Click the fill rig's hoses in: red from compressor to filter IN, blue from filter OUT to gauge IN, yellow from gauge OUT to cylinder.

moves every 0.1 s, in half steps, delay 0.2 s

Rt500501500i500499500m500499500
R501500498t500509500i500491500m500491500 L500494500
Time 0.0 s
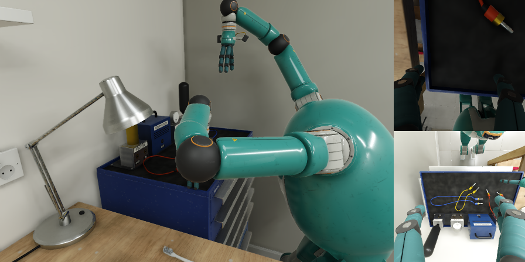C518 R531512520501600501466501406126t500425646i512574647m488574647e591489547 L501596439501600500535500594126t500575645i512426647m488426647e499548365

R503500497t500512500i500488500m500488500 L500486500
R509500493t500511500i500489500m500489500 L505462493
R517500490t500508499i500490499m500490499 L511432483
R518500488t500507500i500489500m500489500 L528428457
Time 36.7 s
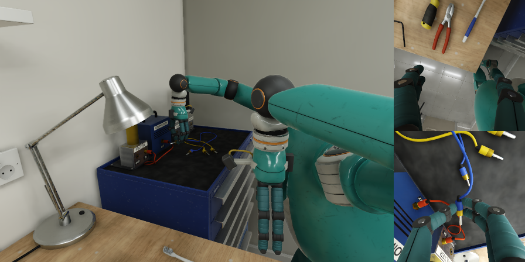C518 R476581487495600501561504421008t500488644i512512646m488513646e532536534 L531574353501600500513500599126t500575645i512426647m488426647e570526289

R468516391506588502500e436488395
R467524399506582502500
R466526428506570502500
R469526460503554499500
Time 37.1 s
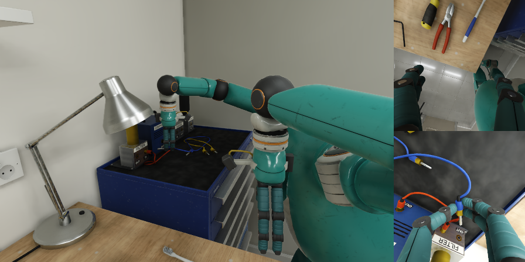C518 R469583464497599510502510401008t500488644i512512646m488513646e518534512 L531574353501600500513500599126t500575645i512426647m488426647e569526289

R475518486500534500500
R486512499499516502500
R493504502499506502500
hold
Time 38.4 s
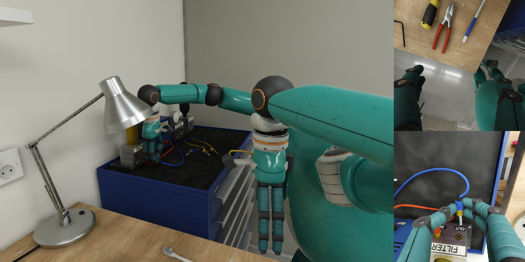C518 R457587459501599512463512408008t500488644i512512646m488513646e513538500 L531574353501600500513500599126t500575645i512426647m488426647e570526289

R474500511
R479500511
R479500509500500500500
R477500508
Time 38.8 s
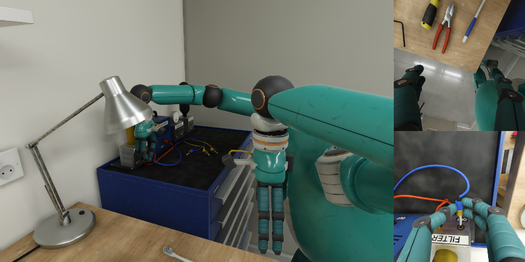C518 R451588462501599513459512410008t500488644i512512646m488513646e512538496 L531574353501600500513500599126t500575645i512426647m488426647e570526289

R475498509
R472498511
R475498509
R477496510
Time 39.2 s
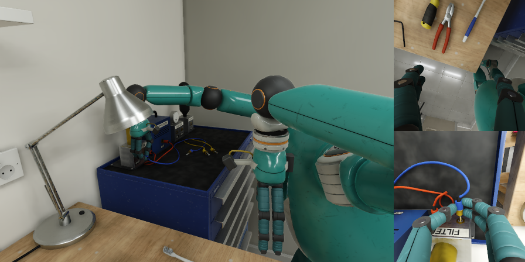C518 R447588464502599513459512410008t500488645i512512646m488512646e511539491 L531574353501600500513500599126t500575645i512426647m488426647e570526289

R477496510
R477496510
hold
hold
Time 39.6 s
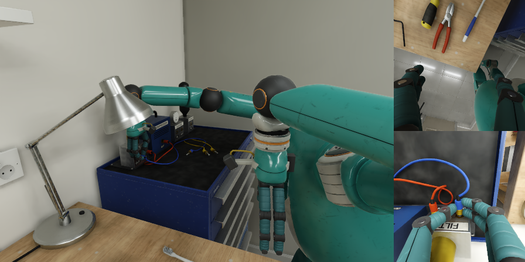C518 R444588465503599513459513409007t500487645i512511646m488512646e510540486 L531574353500600500513500599126t500575645i512426647m488426647e570526289

hold
R492498503499500502500t500519491i500487495m500486494
R498498499t500507497i500495498m500495498
R501498498500500500500t500499500i500501500m500501500
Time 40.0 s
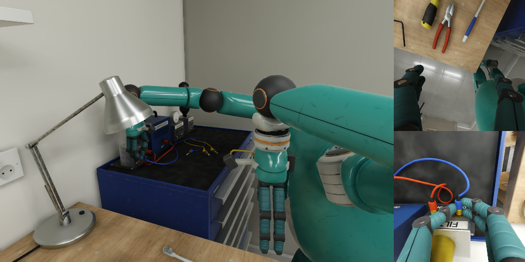C518 R443588465503599513460513409007t500487645i512511646m488512646e510540486 L532574353500600500513500599126t500575645i512426647m488426647e570526289

R501498496t500498500i500502500m500502500
R504498495t500497500i500503500m500503500
R506500496m500503500
R505500498
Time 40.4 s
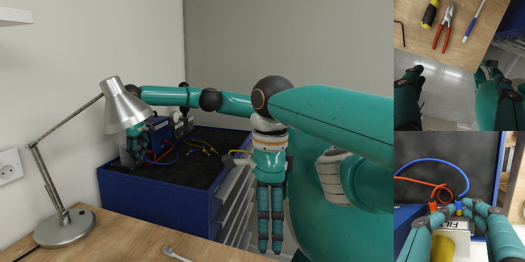C518 R444588464503599513460513409012t500484645i512513646m488513646e510540487 L531574353501600500513500599126t500575645i512426647m488426647e570526289

hold
hold
Ri500501500m500502500
Rt500504500i500497500m500496500
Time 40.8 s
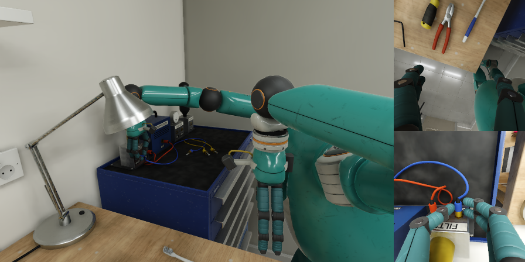C518 R445588464502599513460513409016t500483645i512515646m488516647e510540488 L531574353501600500513500599126t500575645i512426647m488426647e570526289

Rt500505500i500496500m500495500
hold
Rt500499500i500496501m500495500
Ri500496501m500499500
Ri500495500
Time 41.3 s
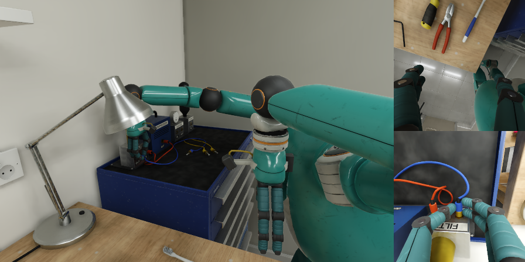C518 R445588464502599513460513409010t500485646i512512646m488512647e510540488 L531574353501600500513500599126t500575645i512426647m488426647e570526289

Ri500497499
Rt500511496i500493497m500492497
Rt500517493i500489495m500487495
Rt500515494i500490495m500489495
Rt500516493i500488495m500488495
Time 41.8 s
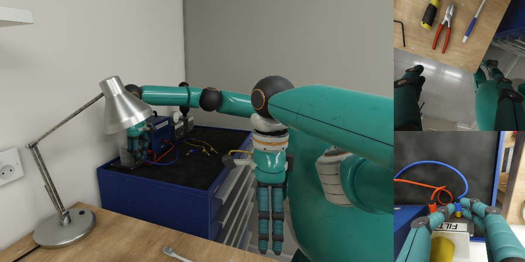C518 R445588464502599513460513409006t500486645i512508647m488510646e510540488 L531574353501600500513500599126t500575645i512426647m488426647e570526289

Rt500511495i500492496m500491496
R499500502t500507498i500495498m500494498
Rt500505498i500497498m500496498
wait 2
R497500501
R495500502
R492500503
R487500506m500495499
R484500507
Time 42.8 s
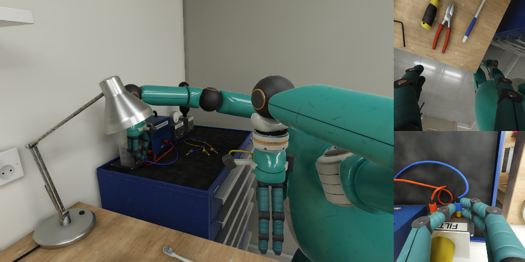C518 R444588464503599512460513409008t500485645i512509646m488511646e510540487 L531574353501600500513500599126t500575645i512426647m488426647e570526289

R489502506
hold
hold
hold
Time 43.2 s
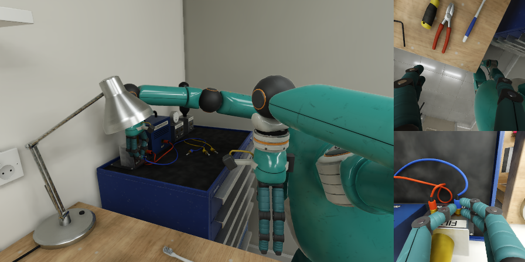C518 R443587464503599512461513409006t500486645i512508646m488509646e510540485 L531574353501600500513499599126t500575645i512426647m488426647e570526289

R497500503t500502499i500498499m500498499
R498498499t500501500i500500501m500501500
R498498499500500500500t500498500i500502500m500502500
Rt500497500i500503500m500503500
R501498498t500496500i500504500m500504500
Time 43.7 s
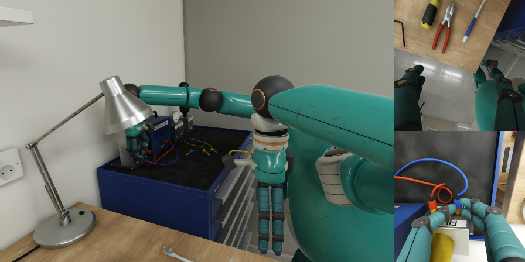C518 R443587464503599513460513409007t500486645i512509646m488510647e510540485 L531574353501600500513500599126t500575645i512426647m488426647e570526289

R501500496t500496500i500504500m500505500
R507500494t500499500m500505500
R514502493
R518502492i500504500m500504500e505490526
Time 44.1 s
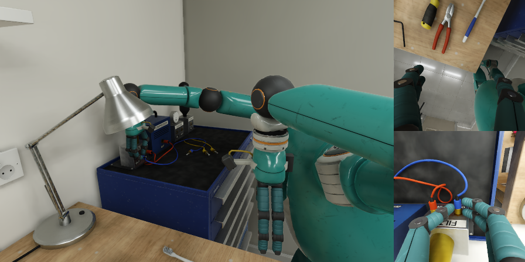C518 R444587464503599513460513409015t500482645i512513646m488514646e510540486 L531574353501600500513500599126t500575645i512426647m488426647e570526289

R518502492t500499500
R516500493
R510500495i500503500
Ri500502501
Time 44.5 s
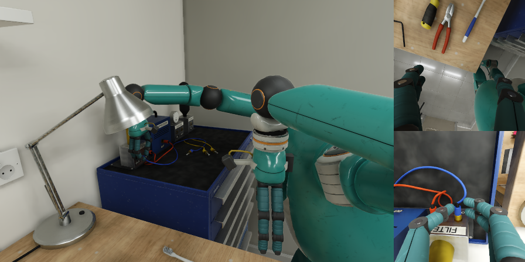C518 R448587462503599513460513409019t500482645i512516646m488518646e511538491 L531574353501600500513500599126t500575645i512426647m488426647e570526289

Ri500502501
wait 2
Rt500504500i500495500m500496500
hold
Ri500494499m500496500
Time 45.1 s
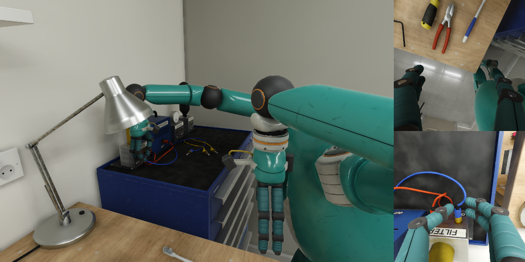C518 R448587462503599513460513409019t500482645i512518647m488518646e511538492 L531574353501600500513500599126t500575645i512426647m488426647e570526289

Rt500504500i500494499m500495500
Rt500504500i500494499
Rm500495500
Rt500504500i500494499m500495500
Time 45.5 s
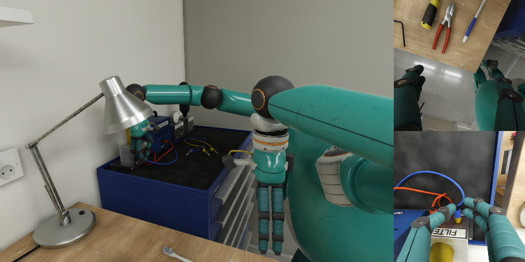C518 R448587462503599512461513409010t500487645i512514647m488512646e511538492 L531574353501600500513500599126t500575645i512426647m488426647e570526289

Rt500499500i500494499m500495500
Ri500494499m500495500
Ri500493499m500495500
Ri500493499m500495500
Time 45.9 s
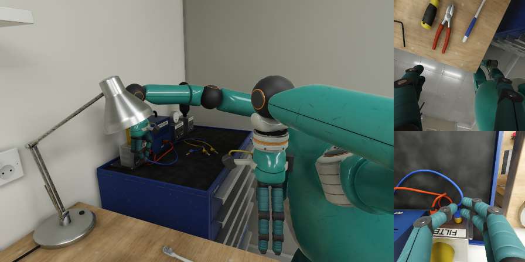C518 R448587462503599512460513409006t500487645i512512647m488507647e511538492 L531574353501600500513500599126t500575645i512426647m488426647e570526289

Ri500493499m500499500
Ri500492499
Ri500492498m500501499
Ri500493498
Rt500505498i500492496m500494498
hold
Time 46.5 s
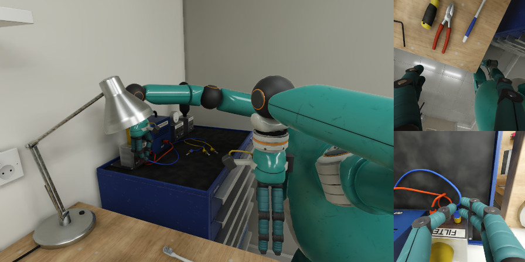C518 R448587461503599512461512409004t500486645i512509649m488506647e511538492 L531574353501600500513499599126t500575645i512426647m488426647e570526289

hold
hold
R499502504
hold
hold
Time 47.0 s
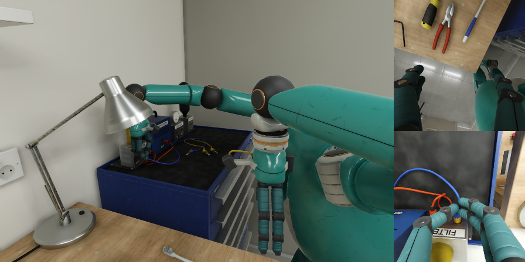C518 R448587461503599512461512409000t500490644i512506647m488504647e511538491 L531574353501600500513499599126t500575645i512426647m488426647e570526289

R500500500
hold
hold
hold
R500500500
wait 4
R499500504t500499500i500501499m500503499
R498502506t500493501i500509500m500511500
R500502506t500490501i500513500m500515500
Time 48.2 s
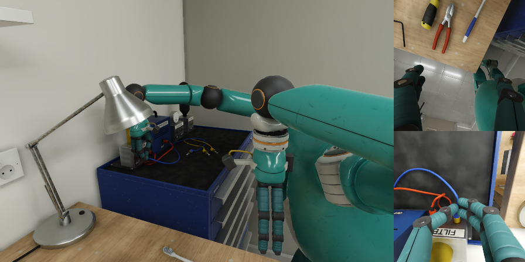C518 R448587461503599513460513409000t500490644i512505646m488503646e511538491 L531574353501600500513500599126t500575645i512426647m488426647e570526289

Ri500513500m500514501
Rt500495501i500510500m500509501
Ri500504501
Ri500501500
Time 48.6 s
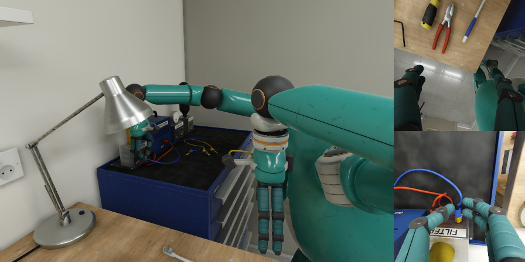C518 R448587462503599513460513409020t500481645i512518646m488516646e511538492 L531574353501600500513500599126t500575645i512426647m488426647e570526289

Ri500499500
hold
R498498499
hold
R497500501
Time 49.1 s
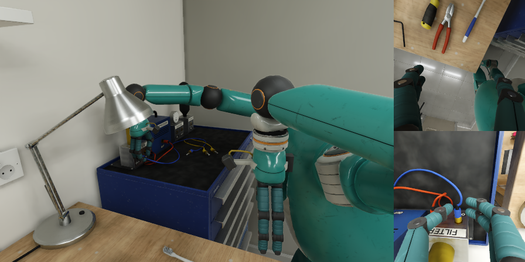C518 R448587462503599513461513409023t500479646i512520646m488519647e511538491 L531574353501600500513500599126t500575645i512426647m488426647e570526289

R497502503
R496504505499498502500
R493506508
R490506509
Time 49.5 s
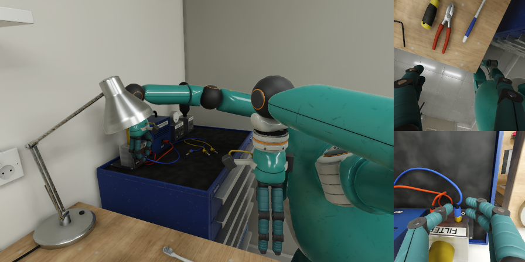C518 R447587462502599512461512409023t500479646i512520646m488519647e511538491 L531574353501600500513500599126t500575645i512426647m488426647e570526289

R491506507
R492504503501498503500
hold
R499500502500500500500
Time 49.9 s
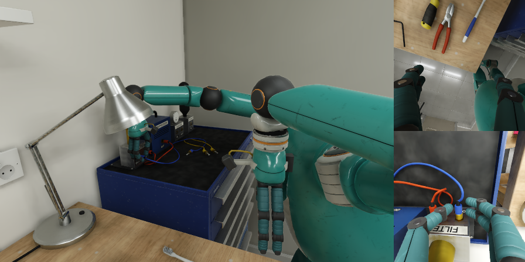C518 R445588464501599512462512408023t500479646i512520646m488519647e511539491 L531574353501600500513500599126t500575645i512426647m488426647e570526289

hold
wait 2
Rt500505500i500495500m500495500
hold
Rt500505500i500495500m500495500
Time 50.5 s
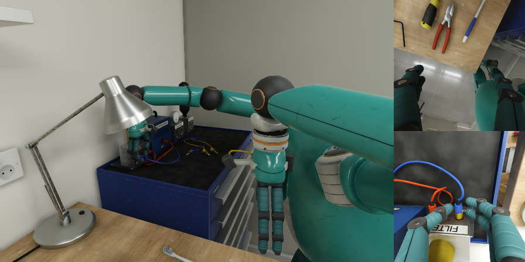C518 R445588464501599512462512408023t500479646i512520646m488519647e511539491 L531574353501600500513500599126t500575645i512426647m488426647e570526289

Rt500505500i500495500m500495500
Rt500501500i500495500m500495500
Ri500495500m500494500
Rt500499499i500495500m500500499
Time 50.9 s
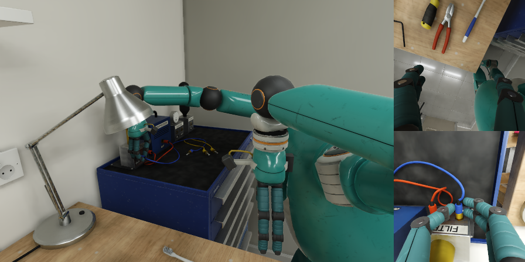C518 R445588464501599513462512408012t500484646i512514647m488514647e511539491 L531574353501600500513500599126t500575645i512426647m488426647e570526289

Ri500494500
Ri500494499m500501499
Ri500493500
Ri500493499
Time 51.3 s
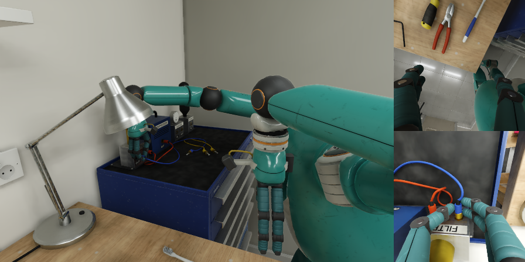C518 R445588464501599512462512408012t500482646i512510647m488513647e511539491 L531574353501600500513500599126t500575645i512426647m488426647e570526289

Ri500497499
Rt500512496i500490495m500492497
Rt500521491i500483491m500484494
Rt500526486i500478488m500481491
Ri500478488m500482491
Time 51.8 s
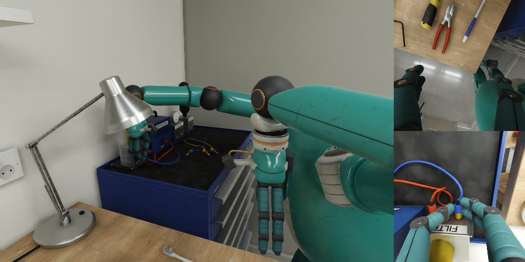C518 R445588464501599513461512408006t500486645i512507647m488510646e511539491 L531574353501600500513500599126t500575645i512426647m488426647e570526289

Rt500524487
hold
R499500502
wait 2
R497500501
hold
R494500504
R490500505
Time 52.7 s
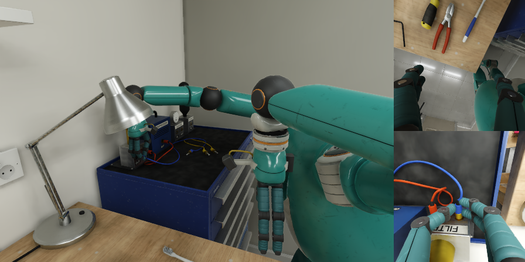C518 R445588464501599512462512408006t500486644i512507647m488510645e511539491 L531574353501600500513500599126t500575645i512426647m488426647e570526289

R486500507
R484502509
R484502509
hold
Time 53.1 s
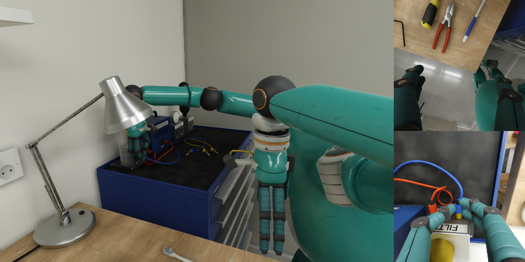C518 R444588464502599512462512408006t500486644i512507647m488510645e510540489 L531574353500600500513500599126t500575645i512426647m488426647e570526289

hold
R489500506
R494500504
R500498500
R503498499500500500500
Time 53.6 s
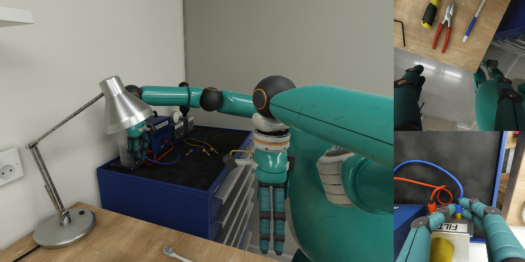C518 R444588464502599512462512408006t500486644i512507647m488510645e510540489 L531574353500600500513499599126t500575645i512426647m488426647e570526289

R503498497
hold
hold
hold
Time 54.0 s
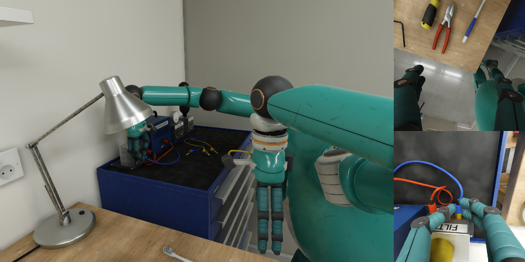C518 R445588464502599513462512408006t500486644i512507647m488510645e510539490 L531574353501600500513500599126t500575645i512426647m488426647e570526289

R501498498t500521489i500482490m500484493
Rt500511495i500494495m500494497
R500498500t500498500i500508499m500506500
R501496498t500493501i500512500m500509501
R501492498t500492501i500512500m500509501
R504486495i500510500
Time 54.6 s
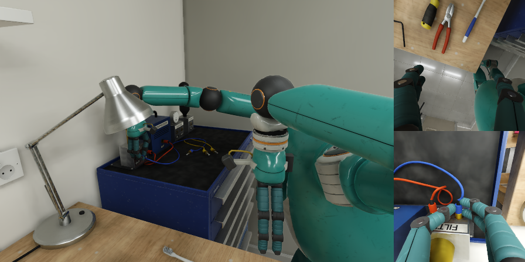C518 R445588464502599513462512408011t500485644i512511646m488513645e510539489 L531574353501600500513500599126t500575645i512426647m488426647e570526289

R518470492499500502500t500498500i500504500m500503500
R536454491497496503500i500500501
R555462507495478502500i500499500
R568480525493458502500e534482606
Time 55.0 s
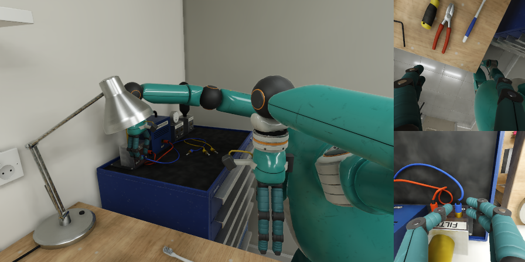C518 R447583463501599512462512408026t500478645i512522646m488520646e512536494 L531574353501600500513499599126t500575645i512426647m488426647e570526289

R574492542494442500500i500499500
R575496562494422498500
R574500579493406497500
R575502588493400497500e572512612
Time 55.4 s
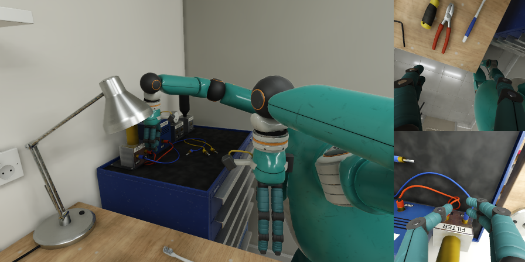C518 R462579469496600507495507400025t500479645i512520646m488520646e521534517 L531574353501600501513499599126t500575645i512426647m488426647e570526289

R575504588495400496500e576506597
R574510585496402494500
R567522580498410495500
R554534564500432496500
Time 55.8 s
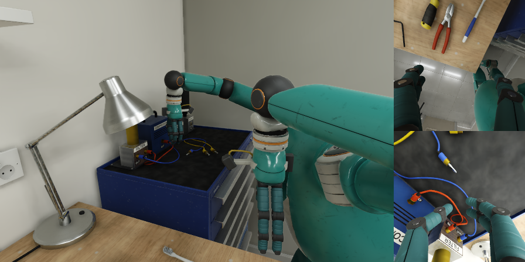C518 R478579487495600500563503423025t500479645i512520647m488521646e537536539 L531574353501600500513499599126t500575645i512426647m488426647e570526289

R540540546499454497500
R520528525499474497500
R508514512501490498500
R501506503
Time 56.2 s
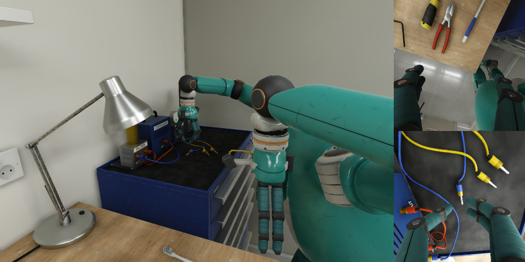C518 R488586499498600497591501458025t500479645i512520647m488521646e548540548 L531574353501600500513499599126t500575645i512426647m488426647e570526289

hold
hold
hold
hold
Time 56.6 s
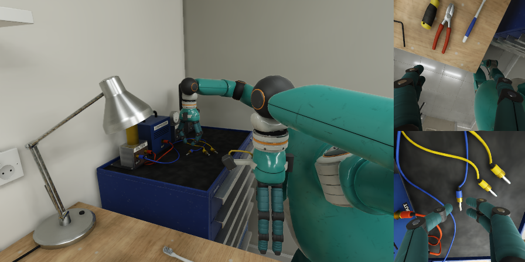C518 R489587500498600497592500460025t500479645i512520647m488520646e548540548 L531574353501600500513500599126t500575645i512426647m488426647e570526289

R501508503500498500500
R502516505500496500500
R503530510500492500500
R502538512500492500500
R503540508500494500500
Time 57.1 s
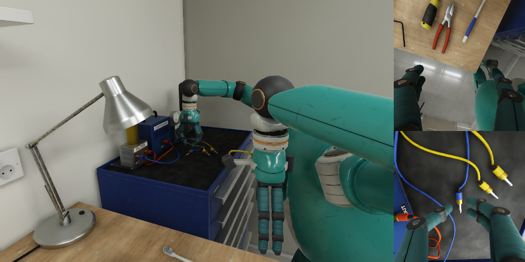C518 R489591501499600497593500463025t500479645i512520647m488521646e549541549 L531574353501600500513500599126t500575645i512426647m488426647e570526289

R501532503
R499520502
R500510500
R500504500
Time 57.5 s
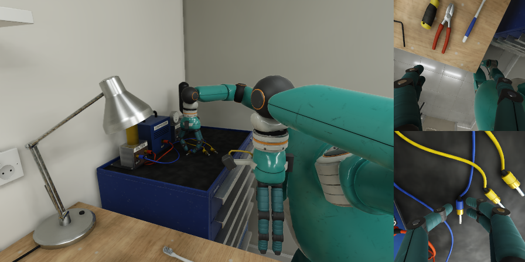C518 R489598502499600497594500465025t500479645i512520647m488521646e550544550 L531574353501600500513500599126t500575645i512426647m488426647e570526289

hold
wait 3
R501500498t500504500i500495500m500496500
R503498499
R503500499i500495500
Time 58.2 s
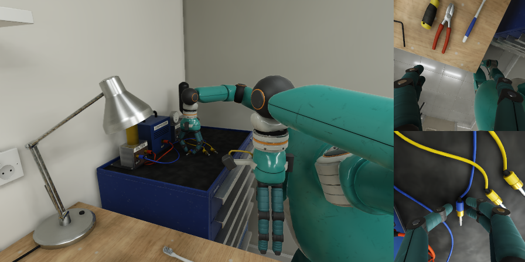C518 R489598502499600497594500465024t500479645i512519647m488520646e550544550 L531574353501600500513500599126t500575645i512426647m488426647e570526289

R500502500t500504501i500495500m500496501
R500504500t500504501i500495500m500496501
Rt500504500i500495500m500496500
Rt500503500i500495500m500494500
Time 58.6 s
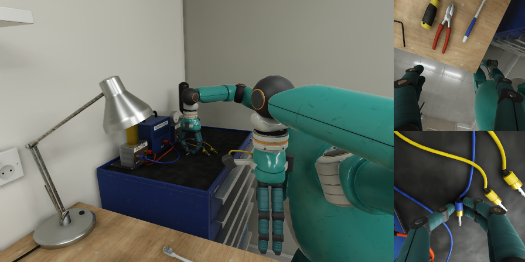C518 R490598502499600497594500465014t500484646i512514647m488515647e550544550 L531574353501600500513500599126t500575645i512426647m488426647e570526289

Rt500501500i500500499m500494500
Rt500506497i500495498m500496498
Rt500516493i500488495m500490495
R499502502t500525487i500481492m500483491
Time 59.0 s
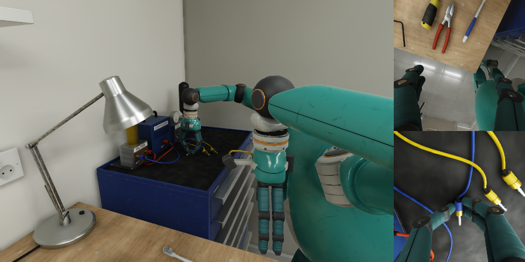C518 R490598502499600497594500465011t500485646i512513647m488512648e550544550 L531574353501600500513500599126t500575645i512426647m488426647e570526289

R500498500t500526486i500479491m500481491
R500494500m500481491
R500484500
R501458503500502500500i500479490e501480496
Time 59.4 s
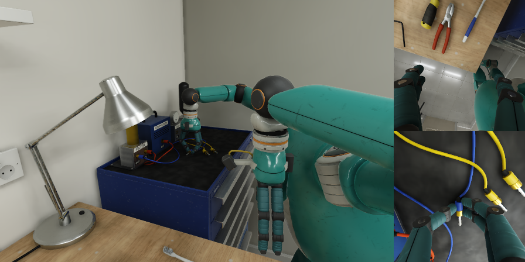C518 R490598502499600497594500465008t500487645i512511647m488512646e550544550 L531574353501600500513500599126t500575645i512426647m488426647e570526289

R502436507500512500500e509470499
R507432526500540500500e522470504 Le504494501
R513446548500570500500e532476512
R517458560499584502500
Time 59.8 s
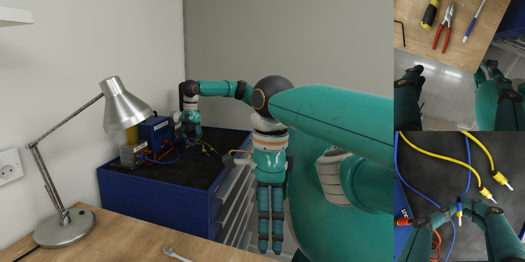C518 R490587504498600497588500453008t500487645i512511647m488512646e552539550 L531575353501600500513499599126t500575645i512426647m488426647e570526289

R519478561500588500500
R518490559500590500500
R516504558500590500500
R515518560500588500500
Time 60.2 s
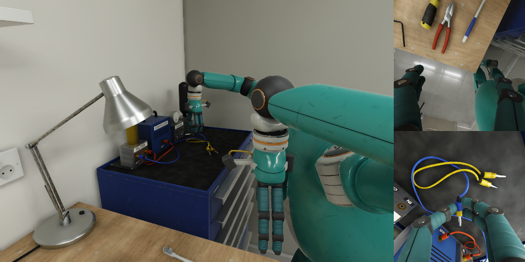C518 R494580517496600499542500409008t500487645i512511647m488512646e561536553 L531574353501600500513499599126t500575645i512426647m488426647e570525289

R512526556500584500500
R501526546500570500500
R491524535500554500500
R487518521500534500500
